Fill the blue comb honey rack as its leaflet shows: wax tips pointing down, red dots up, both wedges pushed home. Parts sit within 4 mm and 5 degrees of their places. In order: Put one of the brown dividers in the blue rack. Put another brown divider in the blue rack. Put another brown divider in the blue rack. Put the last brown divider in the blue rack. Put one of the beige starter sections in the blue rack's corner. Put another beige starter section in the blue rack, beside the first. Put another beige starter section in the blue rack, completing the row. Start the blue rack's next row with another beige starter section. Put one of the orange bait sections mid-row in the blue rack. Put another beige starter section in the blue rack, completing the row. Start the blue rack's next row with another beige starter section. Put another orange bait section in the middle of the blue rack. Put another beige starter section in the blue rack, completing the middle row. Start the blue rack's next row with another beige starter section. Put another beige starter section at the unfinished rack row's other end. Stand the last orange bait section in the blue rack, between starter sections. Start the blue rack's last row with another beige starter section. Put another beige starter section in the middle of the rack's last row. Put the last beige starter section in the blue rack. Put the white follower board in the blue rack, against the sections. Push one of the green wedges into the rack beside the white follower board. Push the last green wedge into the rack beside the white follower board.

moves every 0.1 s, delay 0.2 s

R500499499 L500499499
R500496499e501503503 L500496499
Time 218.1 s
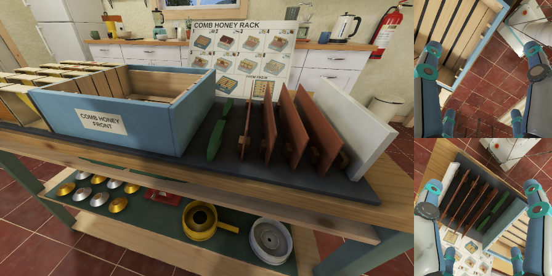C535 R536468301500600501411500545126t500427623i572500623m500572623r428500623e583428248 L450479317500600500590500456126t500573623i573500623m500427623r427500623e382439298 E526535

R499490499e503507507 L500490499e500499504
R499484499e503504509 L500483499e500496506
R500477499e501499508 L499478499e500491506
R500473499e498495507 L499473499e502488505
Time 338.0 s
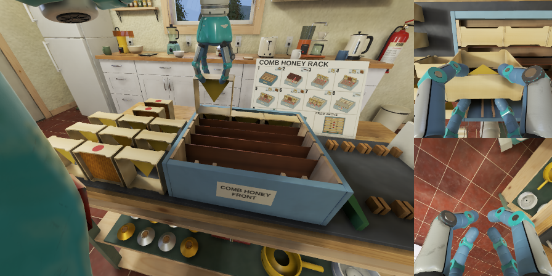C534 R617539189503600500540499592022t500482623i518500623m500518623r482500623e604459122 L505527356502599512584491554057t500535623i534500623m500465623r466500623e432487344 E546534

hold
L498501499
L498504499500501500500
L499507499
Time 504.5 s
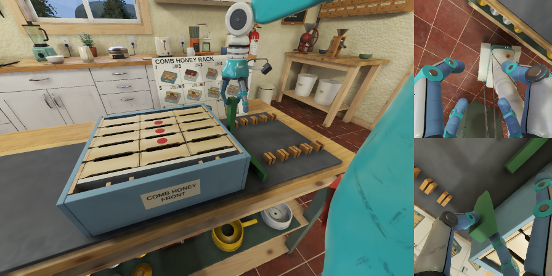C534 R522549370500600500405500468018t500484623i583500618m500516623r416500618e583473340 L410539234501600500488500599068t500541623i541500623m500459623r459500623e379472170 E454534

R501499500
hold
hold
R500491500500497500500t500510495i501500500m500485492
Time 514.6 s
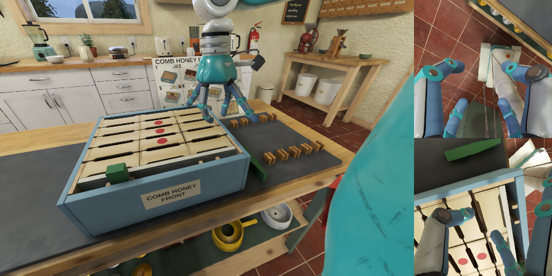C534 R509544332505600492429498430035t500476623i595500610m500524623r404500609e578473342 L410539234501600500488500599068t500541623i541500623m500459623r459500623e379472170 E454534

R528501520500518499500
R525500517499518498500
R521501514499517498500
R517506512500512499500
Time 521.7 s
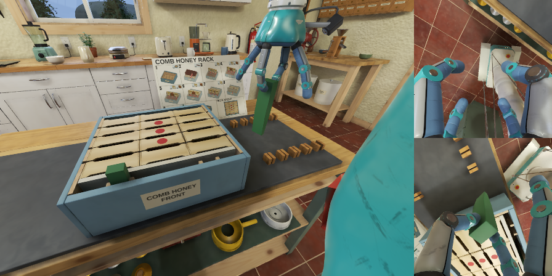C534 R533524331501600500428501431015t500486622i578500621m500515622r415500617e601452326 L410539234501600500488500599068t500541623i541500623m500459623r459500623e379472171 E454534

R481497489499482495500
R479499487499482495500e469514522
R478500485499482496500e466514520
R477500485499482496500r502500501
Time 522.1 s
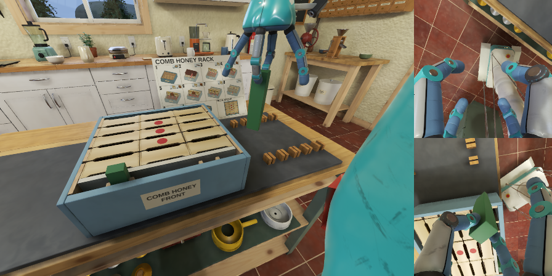C534 R525521327507600499449503414015t500486622i576500622m500515622r419500620e590458335 L410539234501600500488500599068t500541623i541500623m500459623r459500623e379472170 E454534

R478501485498483495500
R478500486499483495500
R477500485499482496500
R477500485499482496500
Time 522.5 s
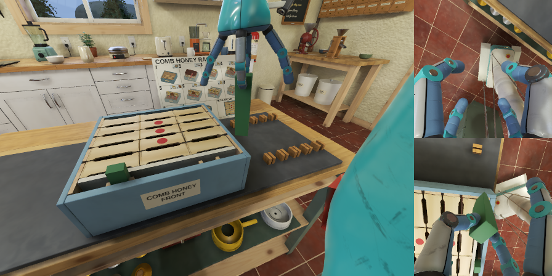C534 R515522320514599500474504403015t500486622i576500622m500515622r421500621e574465342 L410539234501600500488500599068t500541623i541500623m500459623r459500623e379472170 E454534

R478500485499482496500
R478500485499482496500
R477500485499483496500e459503500
R478501486499483496500e460494497
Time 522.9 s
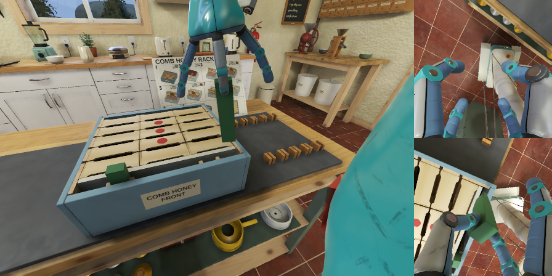C534 R505522314520598503502503400015t500486622i576500622m500515622r421500621e556470345 L410539234501600500488500599068t500541623i541500623m500459623r459500623e379472170 E454534

R482502488499484496500e468495497
R487503490499487497500e475494496
R492507493499492498500e484493497
R495510496
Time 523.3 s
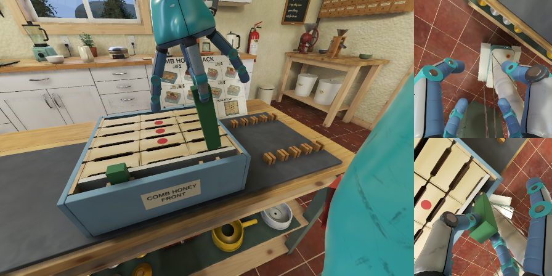C534 R496524309526596508527500404015t500486622i576500622m500515622r421500621e541468344 L410539234501600500488500599068t500541623i541500623m500459623r459500623e379472171 E454534

R498506498
hold
R501499499
hold
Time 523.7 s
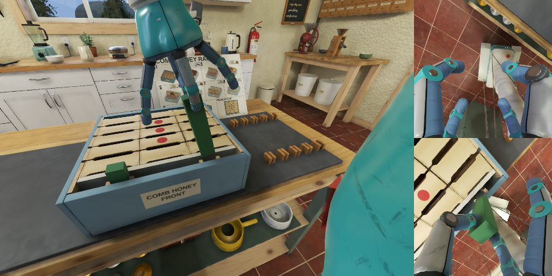C534 R494526307527596508532499405015t500486622i576500622m500515622r421500621e539467344 L410538234501600500488500599068t500541623i541500623m500459623r459500623e379472170 E454534

hold
R501499500501500499500
R501499500502500498500
R500499500502500498500
R500500500501500498500
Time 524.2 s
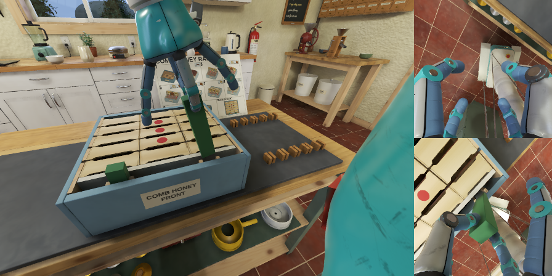C534 R494527308528596509532500405015t500486622i576500622m500515622r421500621e538467343 L410538234501600500488500599068t500541623i541500623m500459623r459500623e379472170 E454534

R501504500
R501507500
R501507499
R500505499
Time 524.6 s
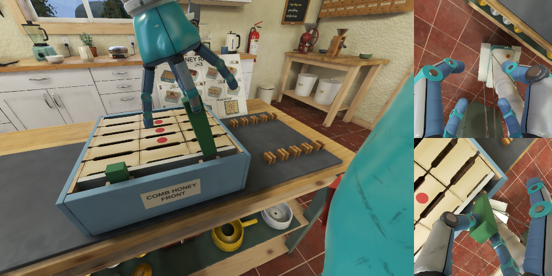C534 R494528308530595510532500405015t500486622i576500622m500515622r421500621e537468343 L410538234501600500488500599068t500541623i541500623m500459623r459500623e379472170 E454534

R497503498
R496500498
R501499500499501503500
R507499502498501507500
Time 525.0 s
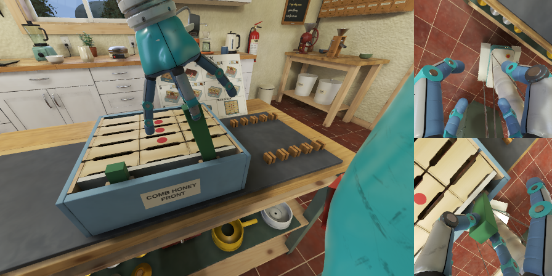C534 R493531307530595510532500405015t500486622i576500622m500515622r421500621e535470343 L410538234501600500488500599068t500541623i541500623m500459623r459500623e379472170 E454534

R513500503497500511500
R515501504496500512500
R515502504496500511500
R514503504497500510500
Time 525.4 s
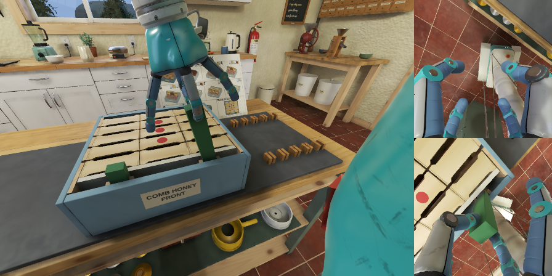C534 R496531309518598507531501405015t500486622i576500622m500515622r421500621e548469345 L410538234501600500488500599068t500541623i541500623m500459623r459500623e379472170 E454534

R510505503498500507500
R507505501498500504500
R504502500499500502500
hold
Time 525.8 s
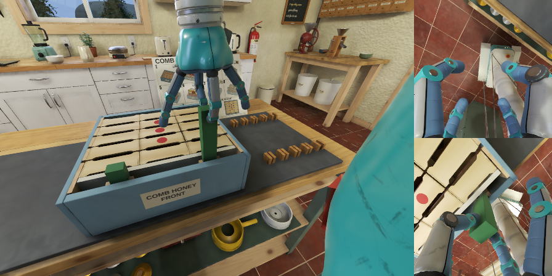C534 R500534310506600502531501405015t500486622i576500622m500515622r421500621e560470345 L410538234501600500488500599068t500541623i541500623m500459623r459500623e378472170 E454534

hold
R501507497503500502500
R502516495506500504500
R503523496506500505500
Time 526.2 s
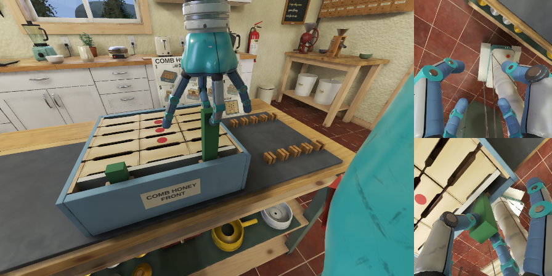C534 R501534310504600503531501405015t500486622i576500622m500515622r421500621e560471345 L410538234501600500488500599068t500541623i541500623m500459623r459500623e379472170 E454534

R502526498506500504500
R501526500502500503500
R499523502498500502500
R500520503495500500500
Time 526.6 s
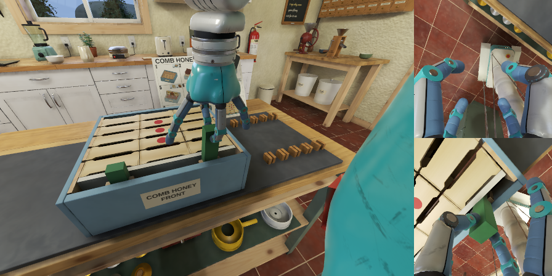C534 R501545309498599511531511406015t500486622i576500622m500515622r421500621e560478345 L410538234501600500488500599068t500541623i541500623m500459623r459500623e379472170 E454534

R500516502493500498500
R500512502494500498500
R500509501496500499500t500518489m500474483r501500500
R501505500498500499500t500506497m500490495
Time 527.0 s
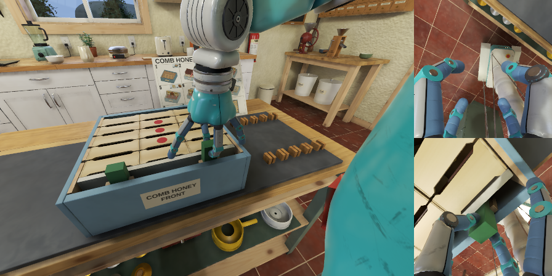C534 R501554311499600503531504405015t500486622i576500622m500515622r421500621e562482344 L410538234501600500488500599068t500541623i541500623m500459623r459500623e379472170 E454534

Rt500499500m500501500r499500500
Rt500498500m500502500r499500500
Rt500497500m500503500
Rt500496500m500504500
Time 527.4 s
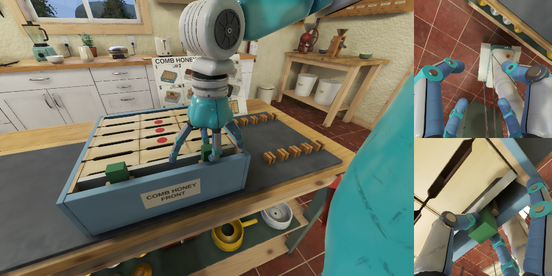C534 R501556311500600501531501405019t500484622i576500622m500516622r421500621e562483345 L410538234501600500488500599068t500541623i541500623m500459623r459500623e379472170 E454534

Rt500493500i510500495m500507500r492500495
Rt500494501i514500492m500506501r491500494
Ri516500490r491500494
Rt500498501r491500494
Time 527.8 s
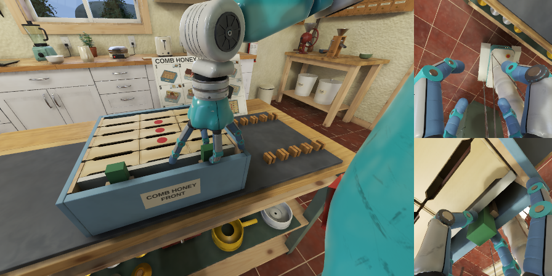C534 R501556311500600501531501405029t500479622i580500620m500521622r418500619e562483344 L410538234501600500488500599068t500541623i541500623m500459623r459500623e379472170 E454534

Ri508500493r491500493
Ri505500496
Ri504500497r495500496
hold
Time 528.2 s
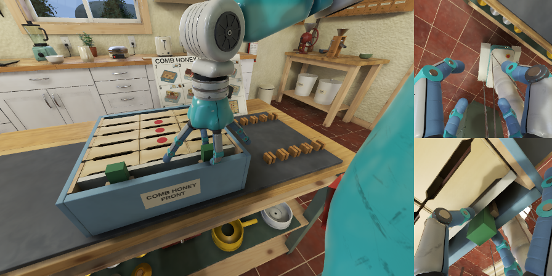C534 R501556311500600501531501405034t500476623i593500611m500524623r408500612e562483344 L410538234501600500488500599068t500541623i541500623m500459623r459500623e379472170 E454534

hold
R500490499
R501480500
R505467502
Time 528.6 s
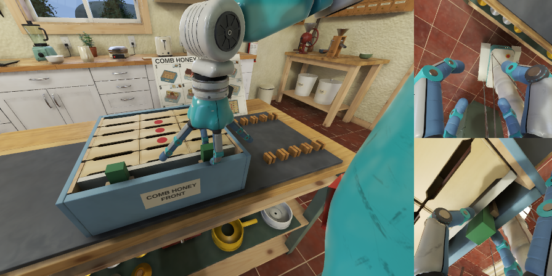C534 R501555311500600501531501405035t500476623i596500609m500524623r404500609e562482344 L410538234501600500488500599068t500541623i541500623m500459623r459500623e379472170 E454534

R511459505
R524467513e534468495
R538482520e548470488
R545492524
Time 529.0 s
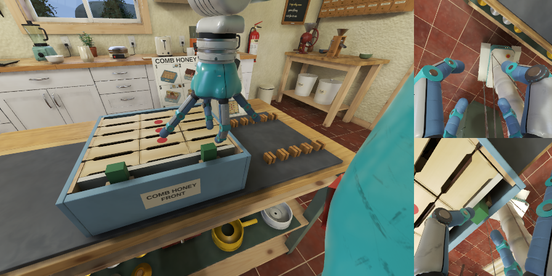C534 R507541314500600501531501405035t500476623i596500609m500524623r404500609e571471344 L410538234501600500488500599068t500541623i541500623m500459623r459500623e379472170 E454534

R547497525499500500500
R545498525
R542499523
R533499517
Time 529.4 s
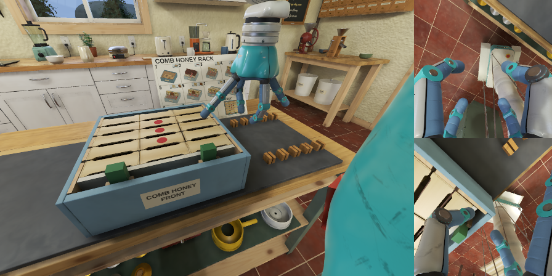C534 R526539325499600500531500405035t500476623i596500609m500524623r404500609e594459333 L410538234501600500488500599068t500541623i541500623m500459623r459500623e379472170 E454534

R521499512
R510499506
hold
hold
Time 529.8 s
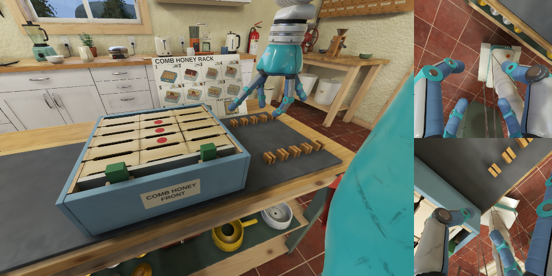C534 R537539330499600500531500405035t500476623i596500609m500524623r404500609e602454326 L410538234501600500488500599068t500541623i541500623m500459623r459500623e379472170 E454534

hold
hold
hold
hold
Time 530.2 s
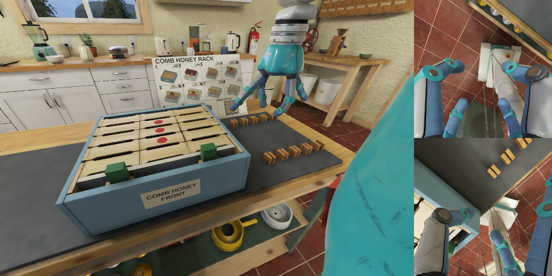C534 R537539330500600500531500405035t500476623i596500609m500524623r404500609e602454326 L410538234501600500488500599068t500541623i541500623m500459623r459500623e379472170 E454534

hold
hold
hold
hold
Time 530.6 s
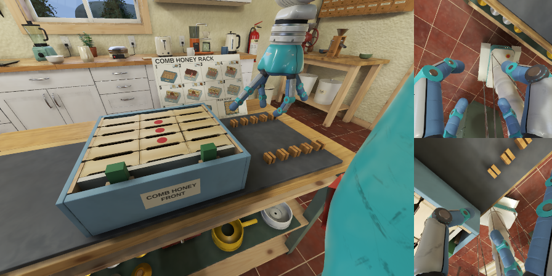C534 R537539330500600500531500405035t500476623i596500609m500524623r404500609e602454326 L410538234501600500488500599068t500541623i541500623m500459623r459500623e379472170 E454534

done
